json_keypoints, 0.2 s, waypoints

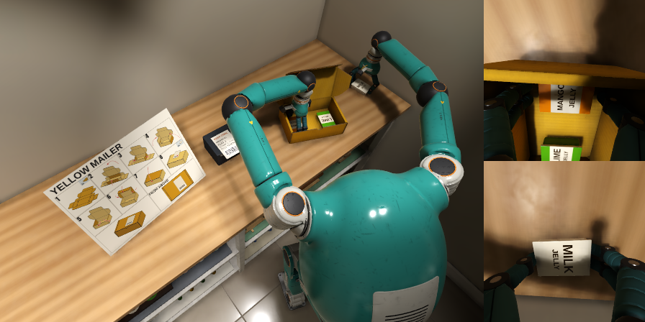R 679 -336 21, -1 0 -100, 86 52 -1, 71, tips 0 -48 146, 12 41 145, -12 41 143. L 526 32 26, 0 0 -100, 100 1 0, 98, tips 0 59 145, 12 -56 147, -12 -56 147. Base. Camera -183 418 976, 52 -11 -85, -22 -98 0
{"right": {"points": [679.8, -335.2, 140.5, 639.7, -359.2, 21.0, 717.9, -311.8, 20.1], "thumb": [0.0, -47.5, 145.8], "index": [11.5, 41.3, 144.9], "middle": [-11.5, 40.9, 142.9]}, "left": {"points": [525.9, 32.8, 145.9, 585.1, 33.1, 25.9, 466.8, 31.7, 25.8], "thumb": [0.0, 59.2, 145.3], "index": [11.5, -56.1, 146.5], "middle": [-11.5, -56.2, 146.6]}, "base": [0.0, 0.0, 0.000]}

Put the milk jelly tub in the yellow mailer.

{"right": {"points": [677.8, -334.7, 168.5, 644.1, -355.0, 48.9, 709.7, -315.2, 48.2], "thumb": [0.0, -39.7, 145.7], "index": [11.5, 35.2, 144.1], "middle": [-11.5, 33.5, 142.2]}, "left": {"points": [525.9, 32.9, 185.9, 584.3, 33.1, 65.9, 467.7, 31.7, 65.8], "thumb": [0.0, 57.8, 145.8], "index": [11.5, -55.9, 146.2], "middle": [-11.5, -56.0, 146.1]}, "base": [-0.1, 0.1, 0.000]}
